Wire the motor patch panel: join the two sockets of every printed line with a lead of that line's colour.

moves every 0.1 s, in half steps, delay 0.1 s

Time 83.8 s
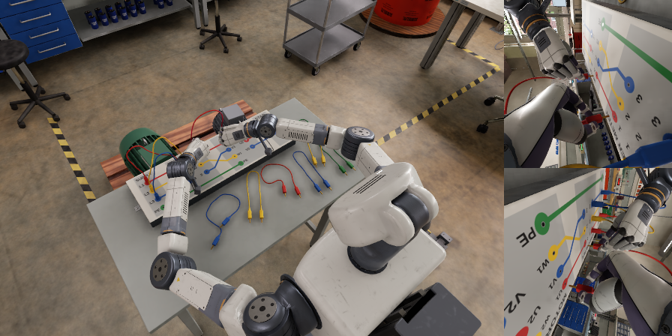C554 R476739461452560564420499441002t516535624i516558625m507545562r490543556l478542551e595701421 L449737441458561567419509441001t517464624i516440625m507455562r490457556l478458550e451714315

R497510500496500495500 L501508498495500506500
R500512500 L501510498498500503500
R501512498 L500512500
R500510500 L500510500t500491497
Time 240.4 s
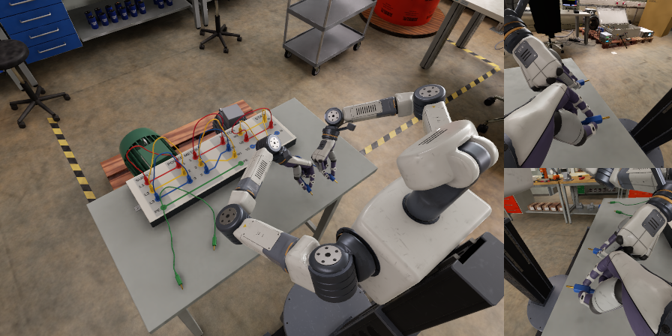C554 R582746420535577446416500445002t515534624i516558625m507545562r490543556l478542551e657679451 L558747407528577442410500456002t515465623i517441624m507455563r490457556l478458551e493714351

Lt501491497i501509497
R499496502503500502500 L497496500503500502500t501492497
R495488507507500505500 L495488504508500503500i501508498
R491474513512500511500 L489474509514498508500e481476496
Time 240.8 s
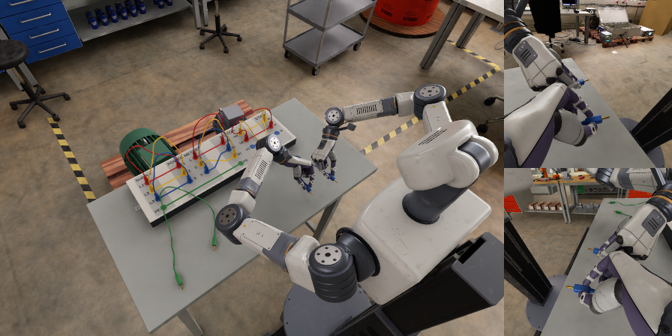C554 R582746420535577447416500445002t515534624i517558625m507545562r490543556l478542551e657679450 L558746407528577443410500456002t515465623i516441624m507455563r490457556l478458551e492714351

R486462517520500517500 L481462513522496513500
R479454522528502520500 L476454517530496516500t502491498i501509497
R480450525529502521500 L476450520533496519500
R480448525530500524500 L475450521533496519500
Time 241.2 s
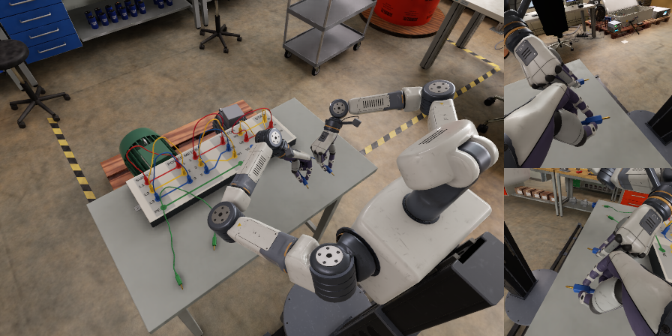C554 R578739425525587459416499445002t515534624i517558625m507545562r490543556l478542551e661674450 L554739411522587457411499454002t515465623i516441625m507455563r490457556l478458551e487708350

R480448525530500524500e523466492 L475450521533496519500
R479450527530500524500 L473450520533496519500e475462490
R476454527528500523500 L473454520532496518500i501510496
R474464530528502523500t502509497i501491496 L471464523532496518500
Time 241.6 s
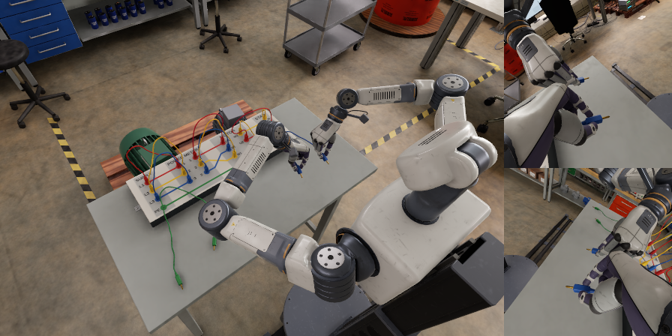C554 R572727432507598482417496445002t515534624i517558625m507545562r490543556l478542551e666667448 L547727417508598484413499451002t516465624i516441625m507455563r490457556l478458551e482700347

R471480533531502522500 L466482527532496520500i501510497
R468490538531500522500 L462490532535496520500t501490497
R467498540530500524500 L461498534533496519500
R464502543530502524500 L458502534533496519500
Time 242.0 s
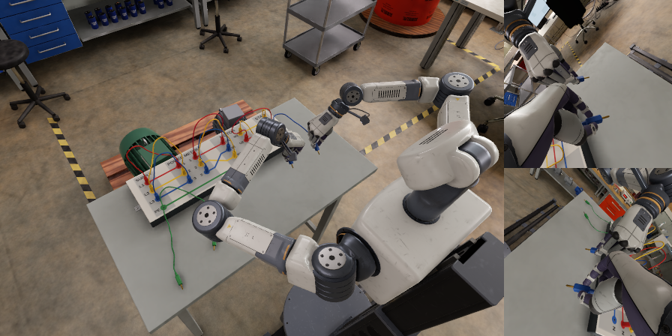C554 R565723440490599505417495444002t516534624i516558624m507545562r490543556l478542551e668665447 L539723424493599508415499448002t516465624i516441625m507455563r490457556l478458551e478696344

R464504543530502524500 L458504534533496519500
R465506542530500524500 L461504534533496519500
R465506542530500524500 L460504535533496519500
R464504543531502522500 L460504535533496519500
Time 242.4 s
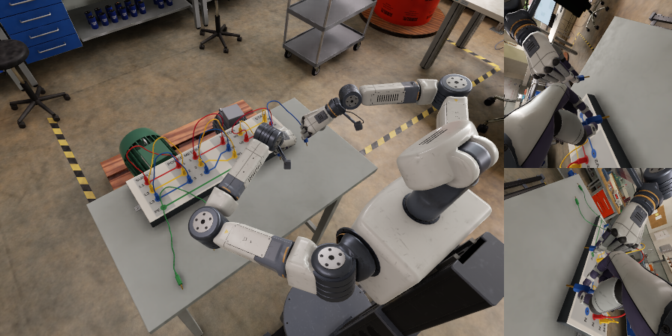C554 R557724450473593526418492443002t516534624i516558624m507545562r490543556l478542551e668667448 L530724433479592532417500445002t516465624i516441625m507455563r490457556l478458551e476697340

R464504543531502522500e488502503 L458506534533496519500
R463506542530500524500e488504503 L458508534533496519500e495514479
R464506543530500524500 L460506535533496519500
R463512545528500523500 L459512537532496518500
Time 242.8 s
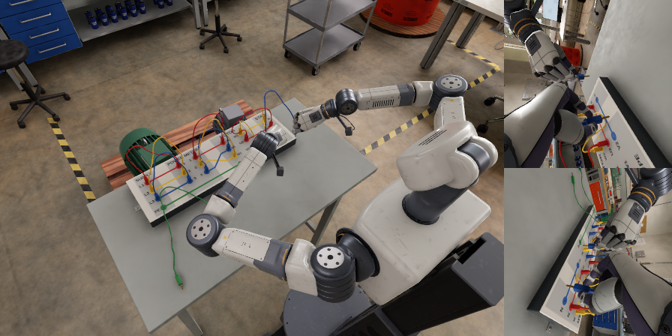C554 R548724461459579546419491442002t516534624i516558624m507545562r490543556l478542551e666668448 L520724441466578552418502443002t516465624i516441625m507455563r490457556l478458551e475700335

R462522547525502520500 L460524543527496517500
R459534547521502515500 L459534547522496513500
R460544545515500510500t500509497i501491497 L464544548516498509500
R469546540510500507500 L471548541511498505500
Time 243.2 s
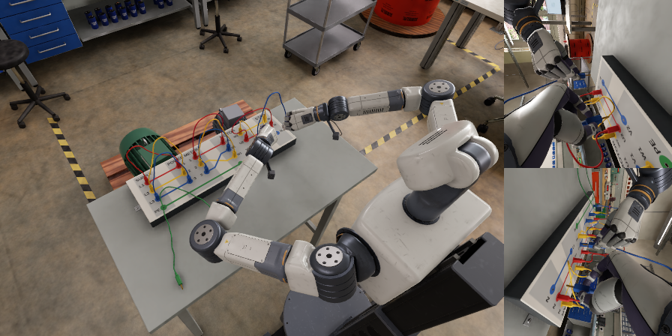C554 R539729471450564558420491441002t516534624i516558624m507545562r490543556l478542551e660674450 L511729451456563564419504441002t516465624i516441625m507455563r490457556l478458551e476705334

R479540527507500505500 L482542529508500503500
R488528516 L491528516
R494514508 L497514505502500501500
hold
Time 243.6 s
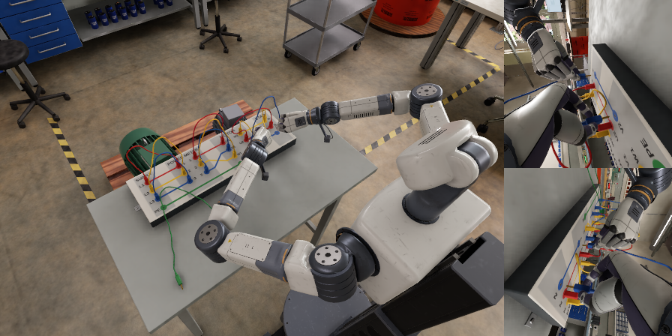C554 R535737476448560561420491441002t516534623i516558624m507545562r490543556l478542551e654679451 L507737457455559567419505441002t516465624i516441625m507455563r490457556l478458551e479710335

hold
hold
hold
hold
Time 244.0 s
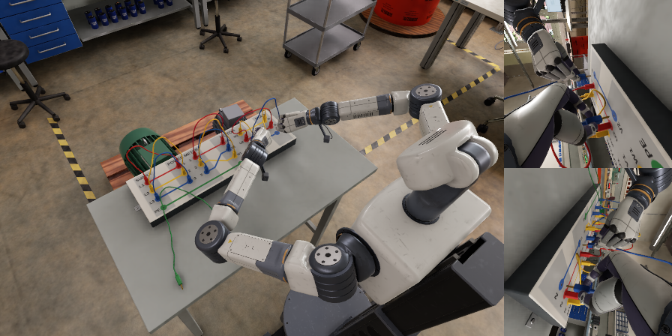C554 R535737476448560561420491441002t516534623i516558624m507545562r490543556l478542551e654679451 L507737457455559567419505441002t516465624i516441625m507455563r490457556l478458551e479710335

R500502500 L500502500497500500500
R500506500500500497500 L500504500493500503500
R498508499499500494500 L500506500493500503500
R498508499499500494500 L501508498493500503500
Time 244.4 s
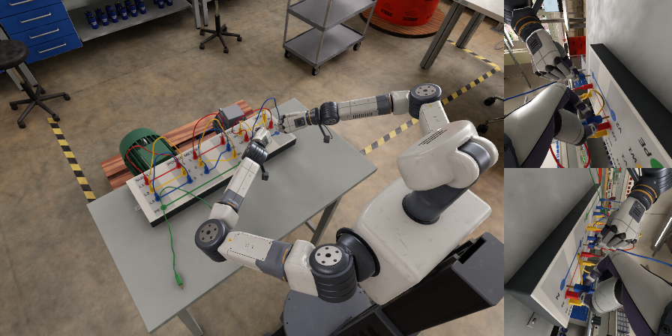C554 R535738476449561561420492441002t516534623i516558624m507545562r490543556l478542551e653679451 L507738457454560565419502441002t516465624i516441625m507455563r490457556l478458551e479709336

R498510499 L501510498
R498512499 L500510500t500490497
R498512499 L500510500
R500508500 L500508500
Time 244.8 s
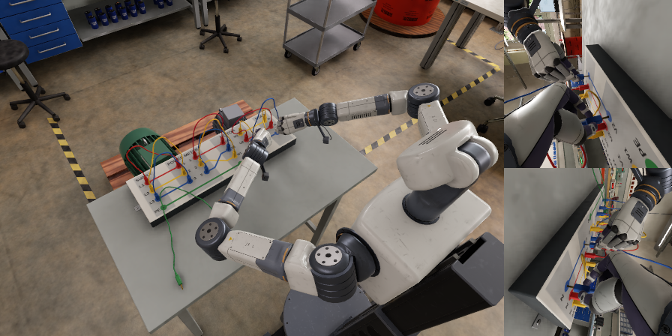C554 R534740476450562560420493441002t516534623i516558624m507545562r490543556l478542551e652679451 L507740456454561564419500441002t515465624i516441625m507455563r490457556l478458551e480709337

L500506500
R502504501
hold
L497502500498500499500
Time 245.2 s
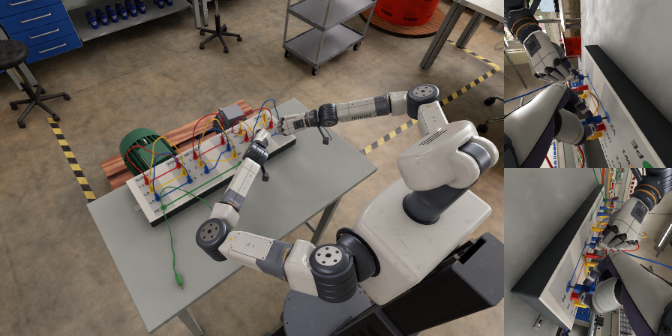C554 R535741476450562560420493441002t515534623i516558624m507545562r490543556l478542551e652680451 L508741456454561564419500441002t515465624i516441625m507455563r490457556l478458551e480709337

R499502502
hold
hold
R499506502 L499506502
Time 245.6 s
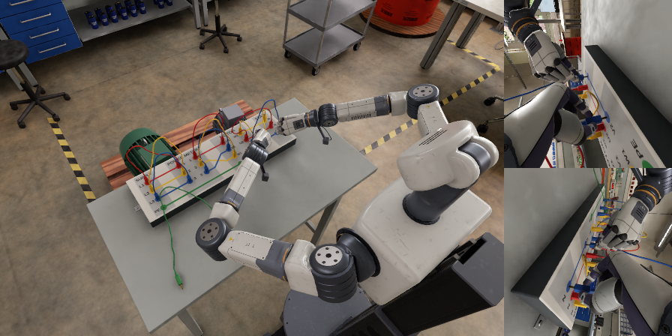C554 R534741476450562560420493441002t515534623i516558624m507545562r490543556l478542551e652680451 L507741456454562564419500441002t515465624i516441625m507455563r490457556l478458551e480709337

R498512503 L497512500
R499518504 L496518499
R501522506 L496522499
R500514503
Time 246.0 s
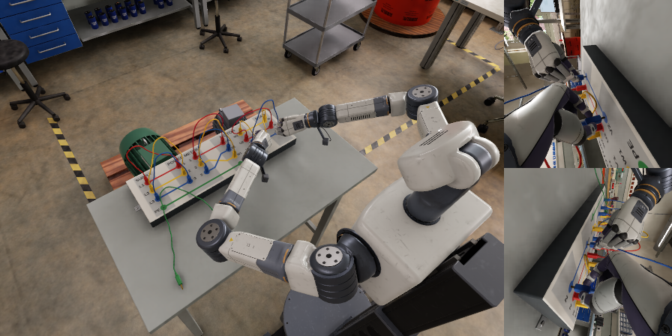C554 R534743476450562561420493441002t515534623i516558624m507545562r490543556l478542551e651680451 L507742456454562564419501441002t515465624i516441625m507455563r490457556l478458551e480710336

R500506503
L496508502
R498504503t501506499i501492498 L496504502t502493498i501508497
Rt500502499i500497499 Lt501498499i501503499
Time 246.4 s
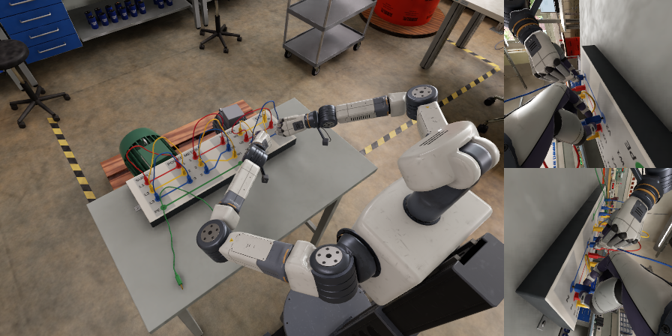C554 R534743476450562561420493441002t515534623i516558624m507545562r490543556l478542551e651680451 L507743456454562564419501441002t514465624i516441625m507455563r490457556l478458551e480710336

Rt500499500i500501500 Lt500501500i500499500
R500504503t500498500i500503500 Lt500503500i500497500
Rt500498500 Lt500503500i500497500
Lt500503500
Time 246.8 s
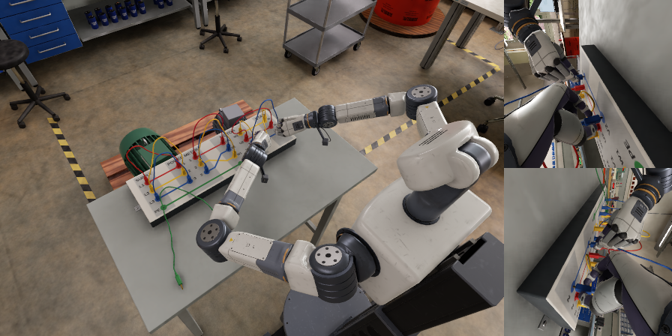C554 R534743477450562560420493441005t514533623i516561625m507545562r490543556l478542551e651680451 L507743456454562563419500441005t514467624i516438625m507455563r490457556l478458551e480710336

R500496500 L502496501
R500482500 L502484504m500500502r500501501l500501501
R500472503 L503472507t500502500i499499500m500501506r500501502
R500476503 L501474506t500502501i499498501m500503505r500502506l500502505
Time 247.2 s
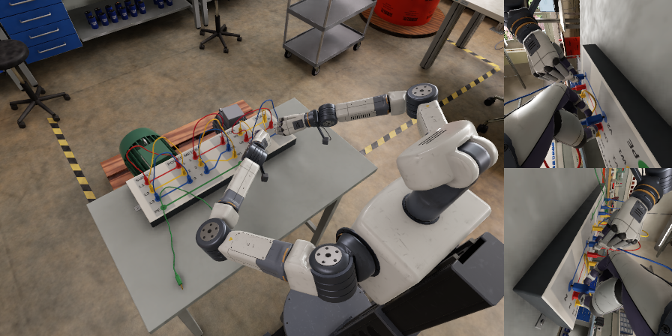C554 R534741477450562560420493441007t514532623i516561625m507545562r490543556l478542551e651679452 L507741457454562563419500441008t514469623i516437625m507455564r490458556l478459551e480710337

R502486501 L500482503m500501506r500501504
R500494500m500500502r500499501l500499501 L502492501i500499500r500503504
Rt500498500i499502500r500499502l500500503 Lt501501500m499499504r500502503l501501503
Rt500498501i499503501m500499507r500498506l500499503 L500500500m499499503r500501503
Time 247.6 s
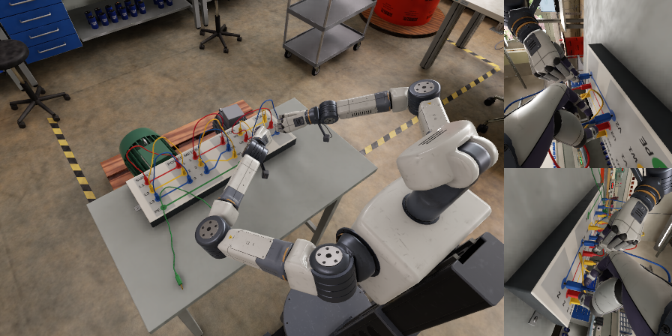C554 R534738477450562560420493441007t514531623i516561625m507545563r490542556l478541551e651675452 L507738457454562563419500441010t514471624i515435625m507457570r490460562l478461556e479708338

Rt500498501m500499504r500499504l501498506 Lm500500502r500500502l501501502
Rt501503501i501497501m499499509r500499508l501498506 Lt500495500i500504500m500500502r500499503l500500502
R499498502t501505500i501495500 L498498499t500495500m500500502
R500498503t501505500i501494500 Li500504500l500499501
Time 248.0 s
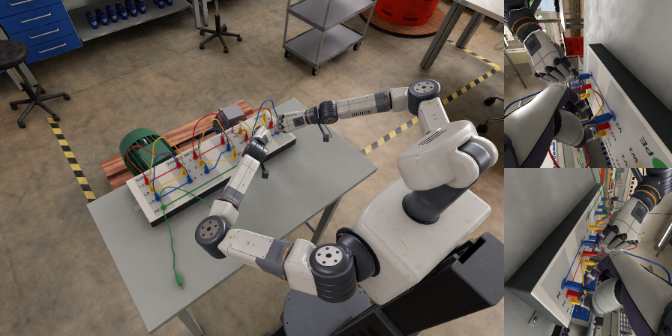C554 R534738477450562560420493441009t514530624i515564626m507543569r490541562l479539557e651675452 L507738457454562564419500441010t515471624i515435625m506457573r490461565l479462558e479708338

Rt500505500i500494500r500500501 Lt500496500i500505500
Ri500494500 Lt500496500
Rt500504500 Lt500496500i501505500
Rt500504500i500499499 Lt500496500i501505500
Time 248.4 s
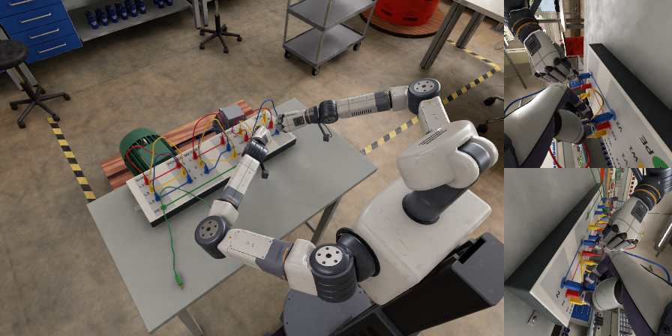C554 R534738477450562560420493441000t515536624i516557626m506543574r490540566l479539559e651674452 L507738457454562564419500441001t515465624i516442625m506457574r490460566l478461559e479707337

Rt500501500i501496499 Lt500496500i501505500
R499502502t501506498i502490497m500500499r500500499l500500499 Lt500499499i500501499
Rt501511495i503484494m501500497r500500497l500500497 Lt501492497i501508497m500500499r500500499l500500499
Rt502516494i503481493l501500497 L499504502t501485495i502514495m500500497r500500497l501500497
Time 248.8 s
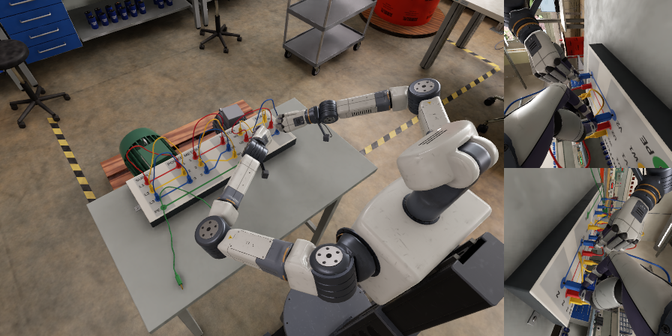C554 R534738478450562560420493441000t515537625i517555626m506543574r490540566l478539559e650674452 L507738457454562564419500441000t515463624i516444626m506457574r490460566l478461559e479707338

R500508500m500500497r500500497 L499506502t502483494i503517494
R503512500m500500497r500500497l501501498 L499512502m500500497r500500497l501499497
R503518502m500500497l501501498 L499518502i503517493m500500497r500500497l501500498
R502526504m500500497r500500497l500500498 L497526500m500500497r500500497l500500498
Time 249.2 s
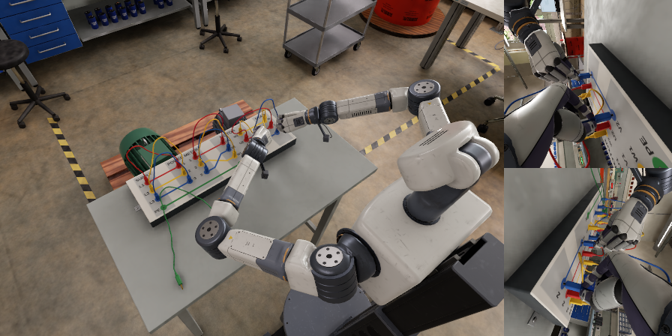C554 R534738477450562561420493441000t514538624i516554626m506544570r490540562l479540555e651675452 L507738457454561564419501441000t514461624i517445626m506456571r490460563l479460556e479708338

R502532504m500500497l500500498 L494532501m500500497r500500497l500500498
R503538507m500500497r500501497l500500498 L492536501
R501544508 L492542501m500500497r500499497l500499498
R503544510m500500497r500501498l500501498 L492546501
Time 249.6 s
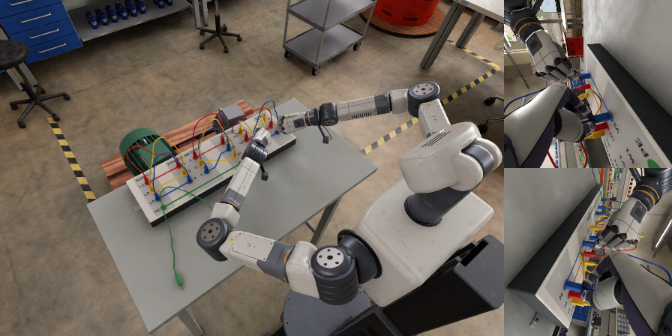C554 R534740477449561561420492440000t513539624i516555626m506544566r490541559l479540553e650677452 L507740457454560565419502441000t513461624i516445626m506456568r490460559l479460554e480709337

R506546509 L492544501t504484495m500500497l500499498
R505548511t504515495m500501498r500501498 L493546503m500500497r499499498
L492546504
hold
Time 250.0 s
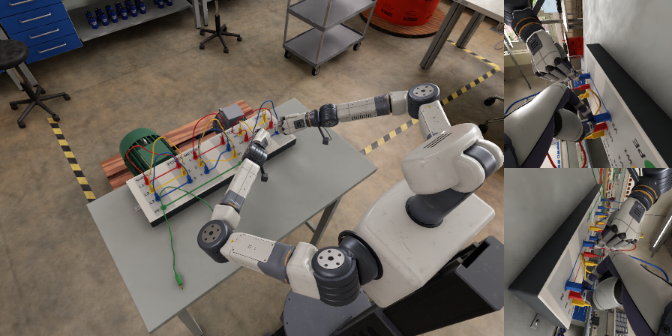C554 R534740477448559561420491440000t512539624i516556626m507544563r490542557l478541551e650678452 L507740457454559566419502441000t512461624i516444626m506456564r490459557l478459551e480710337

Lm500499499r500498499l500499499
hold
R502544511 L492544504
R503532510 L493532503
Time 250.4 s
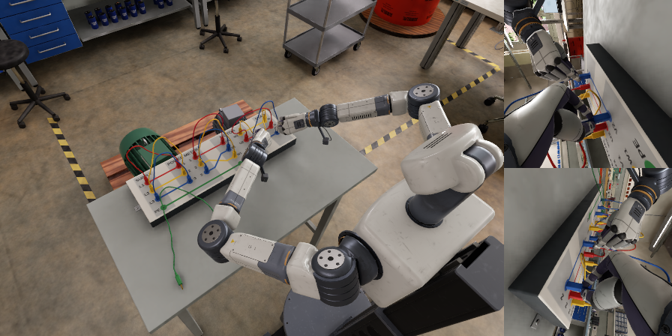C554 R534740477448559561420491440000t512539624i516556626m507545563r490542556l478541551e650679452 L507740457454559566419502442000t512461624i516444626m506455563r490457556l478458551e480710337

R501520506 L496520502
R500508503 L496506502
R502496501r499501500l500501500 L499496502i503517493
R500496500t503508497i502487495m500500502r500500501l500500501 L500496500t503491497i502511496m500500502r500501502l500501501
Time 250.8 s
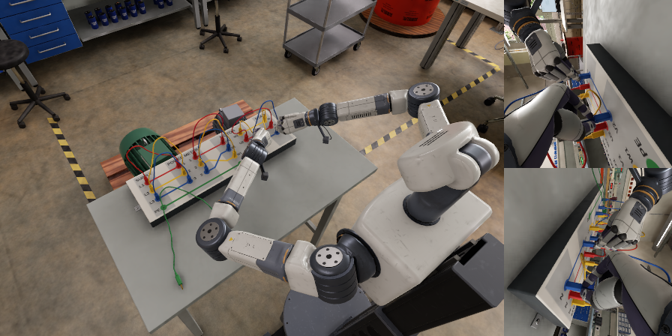C554 R534740477449561561420492441000t513539624i516556626m507545563r490542556l478541551e651678452 L507740457454561564419501441000t513461624i516444626m506455563r490457556l478458550e480709337

Rt501497499i500501498m500500504r500499503l501499505 Lt502503499i500498499m500500505r500502506l501502505
R503498500t501489500i499511499m500499509r500498508l501498504 Lt501511500i499490500m500503508r500501506l501502508
Rt501489500i499511499r500499505l501498506 L500498500t501512500i499489500m500501508r500502508l501502506
Ri499510500l500499504 Li499491500r500501505l500501504
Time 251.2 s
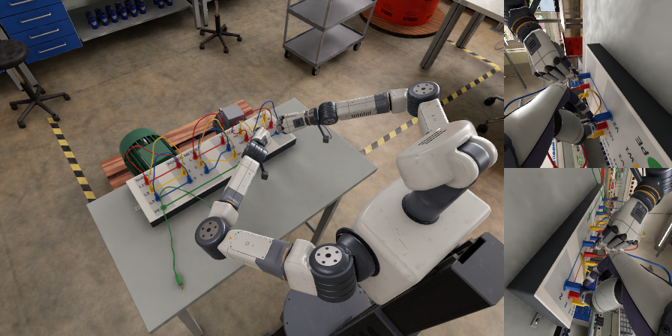C554 R535739477450562560420493441004t515533624i516561625m507544570r490540562l479540555e651677452 L507739457454562563419500441004t515467624i516439625m506457569r490459562l479460557e479708337

Ri500504500m500500502r500500502l500500504 Lt500504500m500499503r500501503l500500502
Ri500501500m500500502r500500502l500500502 Li500499500m500500502r500500501
Rr500500502 L501502498t500499500
R506498492i500499500r500500502 L506498492
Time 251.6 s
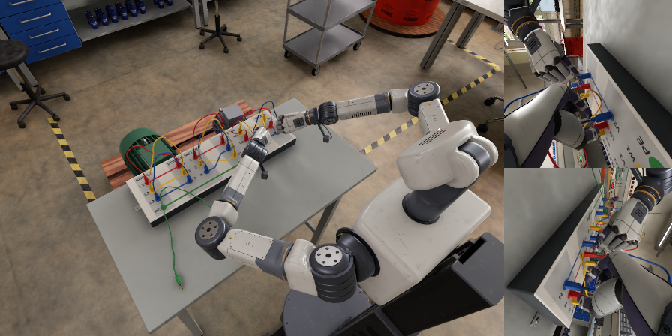C554 R535739477450562560420493441013t515527624i515567625m507544574r490541565l479539560e651677452 L507739457454562563419500441014t515473624i515433625m507457574r490460566l478461559e479708337

R516494482 L513492482
R530484468 L524482463
R543472454 L534474446
R547466445496502499500 L532468432497500498500
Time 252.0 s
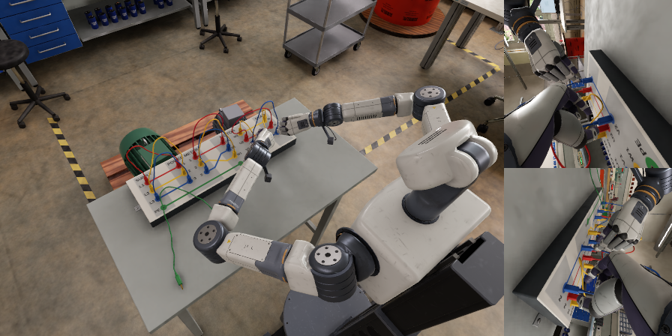C554 R539736472450562560420493441013t515527624i515566625m507543574r490540566l479539560e657681450 L511736451454562564419500441013t515472624i515433625m507457574r490460566l478461559e479709334

R541468439491504496500 L523468426492500494500
R523476440481504492500 L505476425481500489500
R503488444473506490500 L488486427474502484500
R490496446468510490500 L477494432470502481500
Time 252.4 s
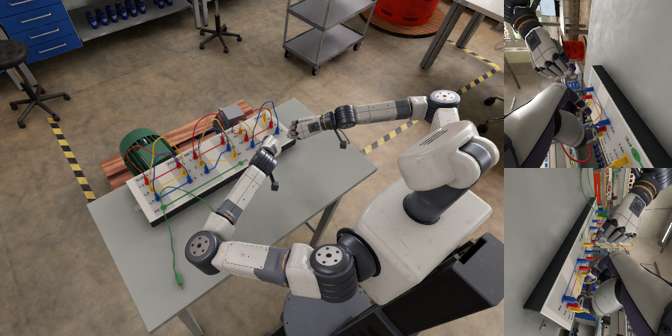C554 R547730459454570555418491444013t515527624i515566625m507543574r490540566l479539560e668682447 L514730435458570558419500441013t515472624i515433625m507457574r490460566l478461559e474706326

R485500445465510487500 L473500434468502480500
R485500445463510486500 L470500432466502478500
R484498447465510487500 L470498432467502477500
R484498447465510487500 L470498432467502477500
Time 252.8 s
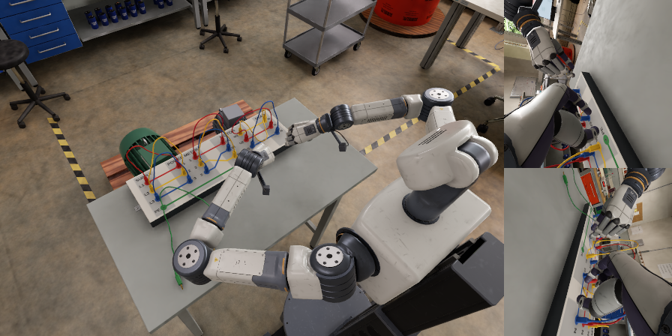C554 R544731446465586538413485454013t515527624i515566625m507544574r490540566l479539560e663681449 L509731419471587540418498443013t515472624i515433625m507457574r490460566l478461559e468698316

R484500447465510487500 L472500433466502478500e488472465
R484500447465510487500 L472500433466502478500
R486500448467510488500 L473502434466502478500
R486502448467510488500 L473502434466502478500
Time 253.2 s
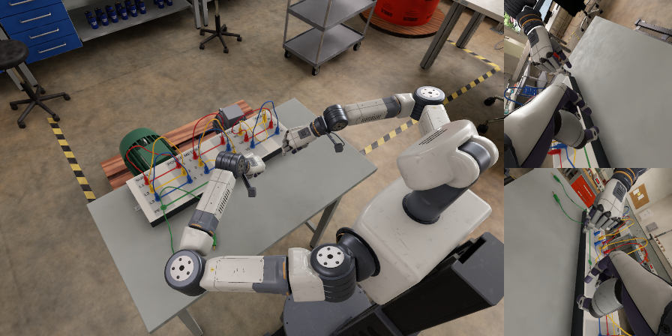C554 R541731434476596516408483465013t515527624i515566625m507544574r490540566l479539560e655681451 L504731404486597518417498444013t515472624i515433625m507457574r490460566l478461559e466693308

R484502450465508487500 L472502436468502480500
R485504452465508487500 L471504437468502480500
R486504454465510487500e469502502 L473508441466502478500
R486506458465510487500 L477514449466502478500
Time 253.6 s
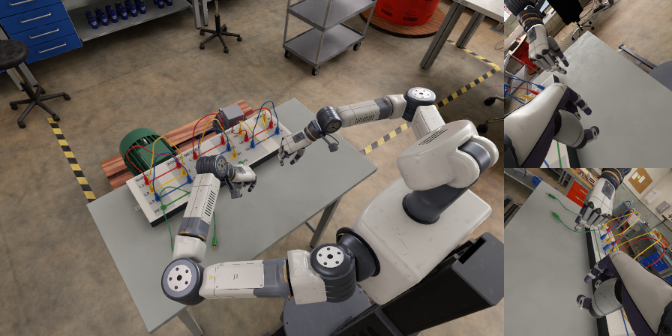C554 R538732422486599492404484476013t515527624i515566625m507544574r490540566l479539560e649683451 L498732389502600494416499446013t515472624i515433625m507457574r490460566l478461559e465691302

R486508468465510487500 L480518456468502480500
R486512471465510487500 L482520460468502480500
R487512474465510487500 L482522460465502480500
R487512474467510488500 L482522460465502480500
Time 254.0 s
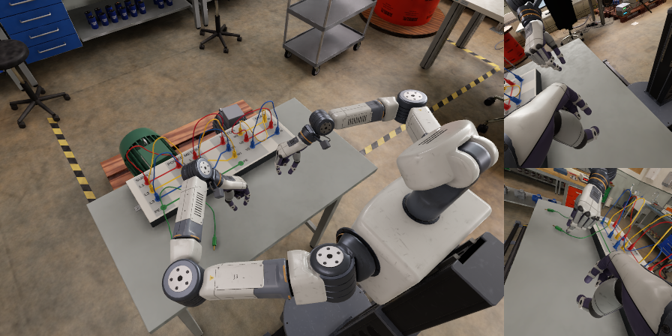C554 R536733413494594467402489487013t515527624i515566625m507544574r490540566l479539560e643686451 L495735378518594470415499448013t515472624i515433625m507457574r490460566l478461559e466692301

R487514474465510487500 L482522460468502480500
R489512475467510488500 L484520464471502482500e503506507
R489512475469510488500 L488518469476502485500e501504508
R492510480475508490500 L492510480485502490500
